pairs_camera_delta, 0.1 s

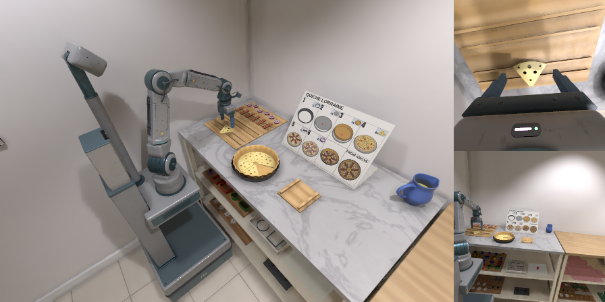R 3 -172 1342, 9 75 66, 54 52 -67, 99. Base. Camera 820, -10 -75 -65

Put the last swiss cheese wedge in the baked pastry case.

position x=+2 y=+7 z=+5 rotation rx=+0.0 ry=-0.1 rz=+0.0 | base forward=+0 left=+0 turn_left=+0.0
